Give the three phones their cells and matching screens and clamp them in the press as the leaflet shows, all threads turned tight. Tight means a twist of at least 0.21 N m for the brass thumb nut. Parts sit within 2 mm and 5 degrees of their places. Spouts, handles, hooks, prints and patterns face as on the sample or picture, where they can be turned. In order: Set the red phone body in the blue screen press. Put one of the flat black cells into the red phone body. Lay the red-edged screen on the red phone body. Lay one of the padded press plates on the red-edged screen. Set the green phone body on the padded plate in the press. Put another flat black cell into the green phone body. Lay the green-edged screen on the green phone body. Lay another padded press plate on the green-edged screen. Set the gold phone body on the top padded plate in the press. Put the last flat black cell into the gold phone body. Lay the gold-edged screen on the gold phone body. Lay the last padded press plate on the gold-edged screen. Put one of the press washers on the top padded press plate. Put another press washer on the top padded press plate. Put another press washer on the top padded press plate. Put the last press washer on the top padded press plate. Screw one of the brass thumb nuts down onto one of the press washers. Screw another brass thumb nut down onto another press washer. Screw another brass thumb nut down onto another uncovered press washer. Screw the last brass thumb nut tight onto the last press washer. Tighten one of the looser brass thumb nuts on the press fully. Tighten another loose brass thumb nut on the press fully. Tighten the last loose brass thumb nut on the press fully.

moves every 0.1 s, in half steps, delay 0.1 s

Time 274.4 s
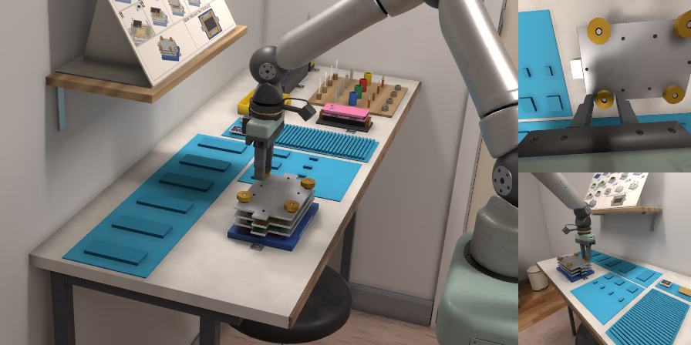C525 R509695646500600500468500405036e584588632

hold
hold
R500500500500508500492
R500500500500548500500
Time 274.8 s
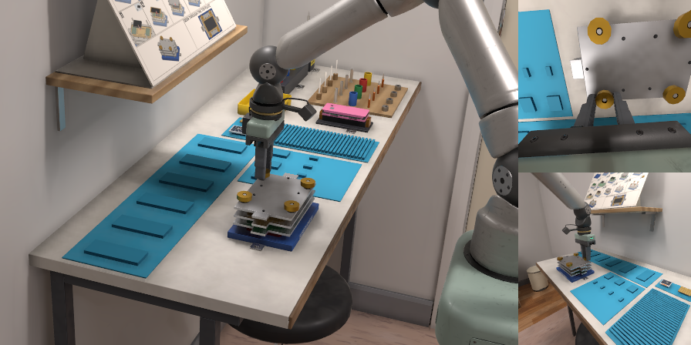C525 R509695646500600500467500405028e584588632

R500500500500590500500
R500502500500610500500
R500502500500612500500
R500502500500612500500
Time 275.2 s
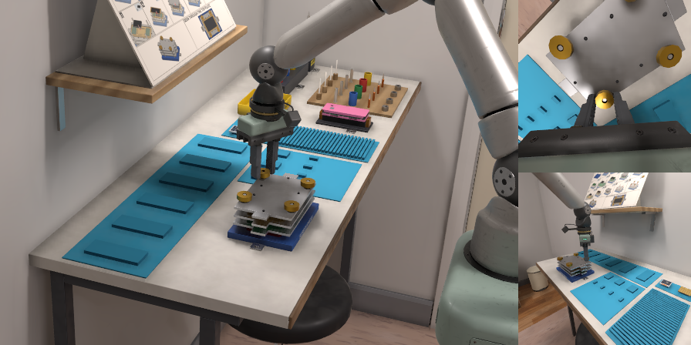C525 R509695646500600500415500447028e581585627

R500502500500612500500
R500502500500612500500
R500502500500612500500
R500502500500612500500
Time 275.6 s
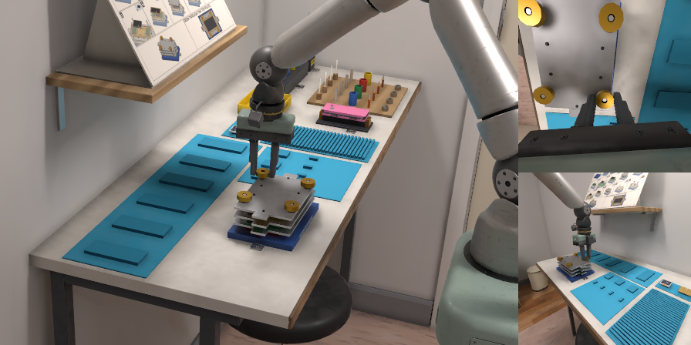C525 R509695646500600500404500529028e577583620

R500502500500612500500
R500502500500612500500
R500502500500614500500
R500502500499612498500
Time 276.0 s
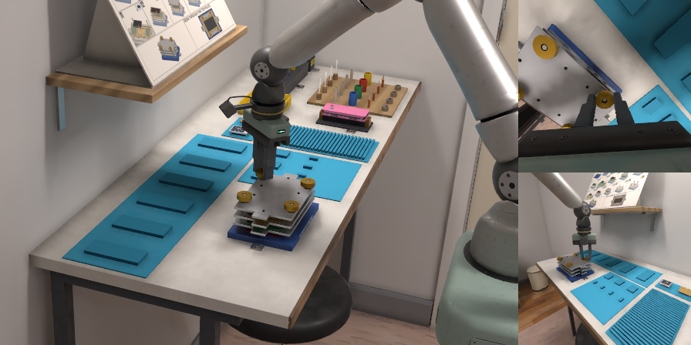C525 R509695646499600500460500592028e573581613

R500502500499612498500
R500502500500612500500
R500502500500612500500
R500502500500612500500
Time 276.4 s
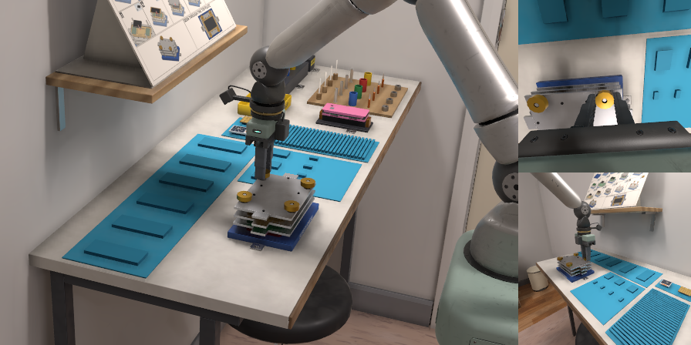C525 R509695646500600500543500590028e568580607

R500502500500612500500
R500502500500612500500
R500502500500612500500
R500502500500612500500
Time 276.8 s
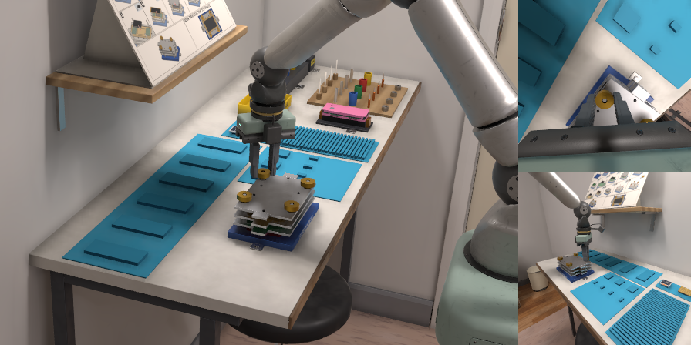C525 R509695646500600500597500526028e564581600

R500502500500612500500
R500502500500612500500
R500502500500614500500
R500502500500614500500
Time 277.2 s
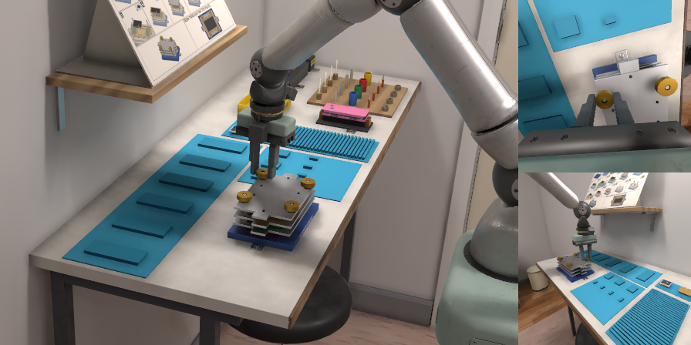C525 R509695646500600500583500444028e560582594

R500502500500612500500
R500502500500612500500
R500502500500612500500
R500502500500612500500
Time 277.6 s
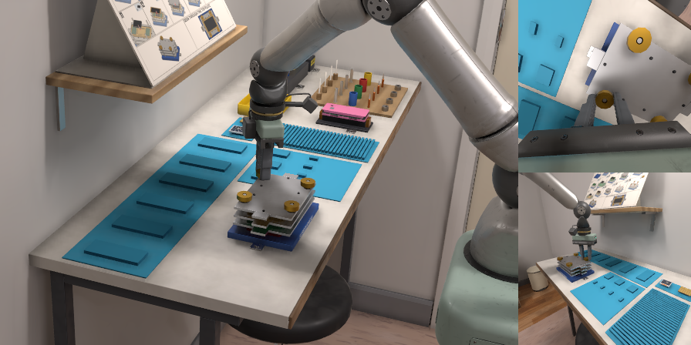C525 R509695646499600500511500401028e555584587

R500502500500612500500
R500502500500612500500
R500502500500604500500
R500500500500564500500
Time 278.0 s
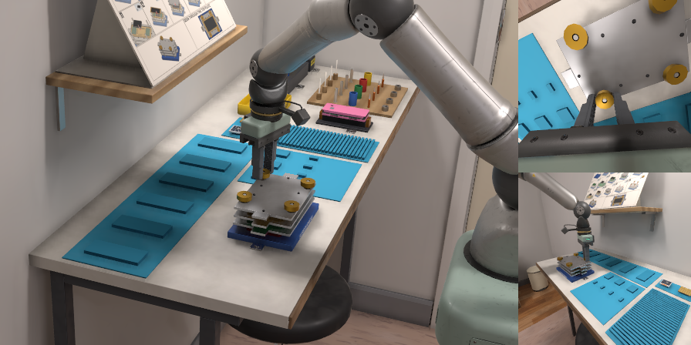C525 R509695646500600500433500426028e549588581

R500500500500522500500
hold
hold
R500500500500500500510
R500500500500500500508
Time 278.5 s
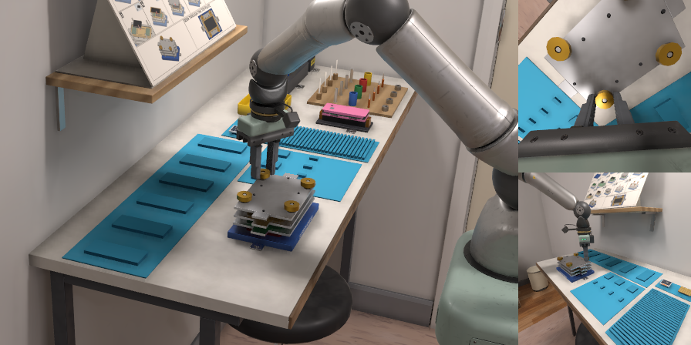C525 R509695646500600501420500440028e547590578

hold
hold
R500500500500492500500
R500500500500452500500
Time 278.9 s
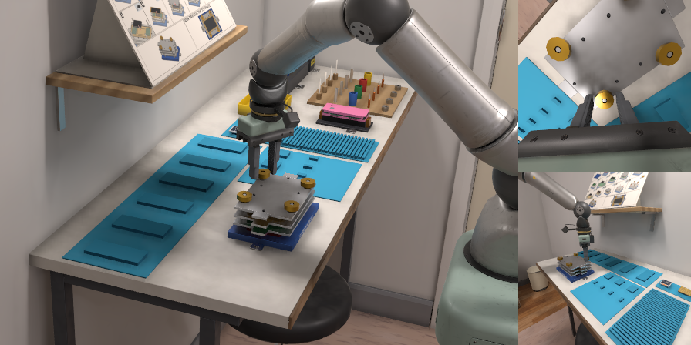C525 R509695646500600501420500440036e547590578

R500500500500410500500
R500500500500392500500
R500500500499390498500
R500500500499388498500
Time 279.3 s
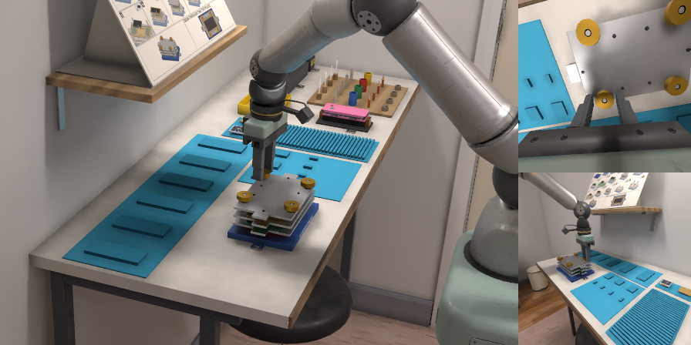C525 R509695646500600500465500407036e551587583

R500500500500388500500
R500500500500390500500
R500500500500388500500
R500500500498388501500
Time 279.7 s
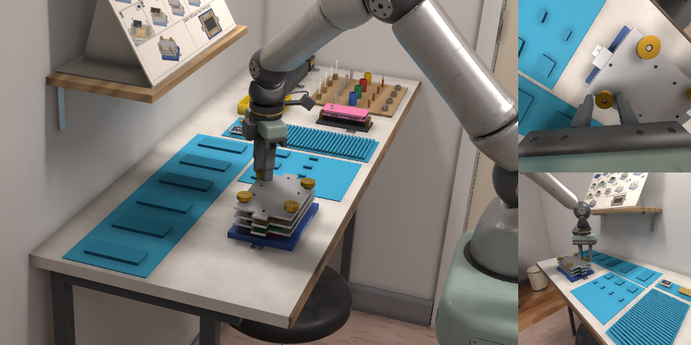C525 R509695646500600501547500412036e556584589

R500500500498390501500
R500500500500390500500
R500500500500388500500
R500500500500388500500
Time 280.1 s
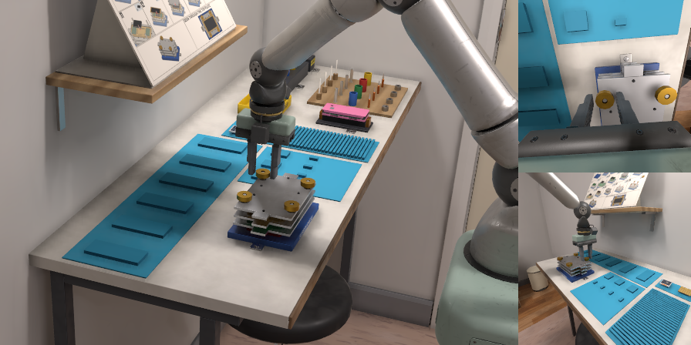C525 R509695646500600500597500477036e561582596

R500500500500390500500
R499500498500390500500
R500500500500388500500
R501500502500388500500
